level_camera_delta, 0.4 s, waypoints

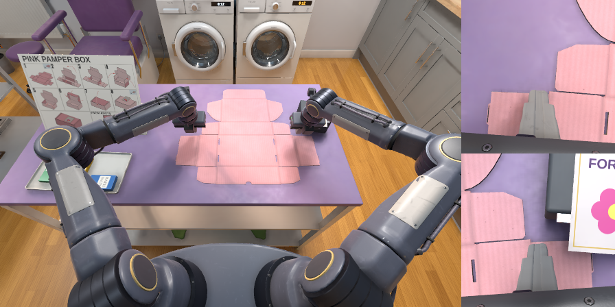R 269 644 559, 0 94 34, 100 0 0, 0. L -146 645 567, 0 94 35, 100 0 0, 0. Base. Head 0 55. Camera 693, 0 82 57, 100 0 0

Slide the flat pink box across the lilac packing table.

R500518522500500500500 L500518521500500500500 B500500500 E501499
